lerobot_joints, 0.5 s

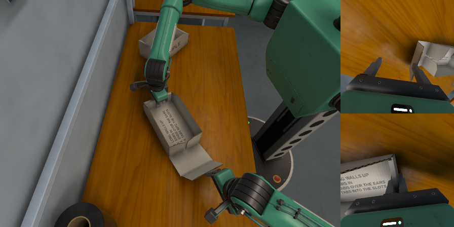R joints 92 33 -108 98 -91 73 -129, 587 -142 15, 0 0 -100, 23 -97 0, 9. L joints 90 70 -94 122 96 -70 63, 486 281 103, 7 -30 -95, 22 -93 31, 88. Torso joints 565. Base. Camera 684 396 789, -15 -52 -84, -97 24 3
{"right_j1.pos": 91.7, "right_j2.pos": 33.5, "right_j3.pos": -107.6, "right_j4.pos": 97.9, "right_j5.pos": -91.0, "right_j6.pos": 72.9, "right_j7.pos": -128.7, "right_grip.pos": 9, "left_j1.pos": 90.4, "left_j2.pos": 69.9, "left_j3.pos": -94.3, "left_j4.pos": 121.6, "left_j5.pos": 95.7, "left_j6.pos": -70.5, "left_j7.pos": 63.5, "left_grip.pos": 80, "t1.pos": 565.0, "forward.pos": 0.0, "left.pos": 0.0, "turn_left.pos": 0.0}

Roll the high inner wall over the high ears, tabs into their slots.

{"right_j1.pos": 90.5, "right_j2.pos": 33.0, "right_j3.pos": -108.6, "right_j4.pos": 97.1, "right_j5.pos": -92.0, "right_j6.pos": 71.8, "right_j7.pos": -128.8, "right_grip.pos": 7, "left_j1.pos": 94.3, "left_j2.pos": 56.2, "left_j3.pos": -92.6, "left_j4.pos": 119.6, "left_j5.pos": 97.3, "left_j6.pos": -70.1, "left_j7.pos": 75.6, "left_grip.pos": 80, "t1.pos": 566.4, "forward.pos": -0.1, "left.pos": 0.1, "turn_left.pos": 0.0}
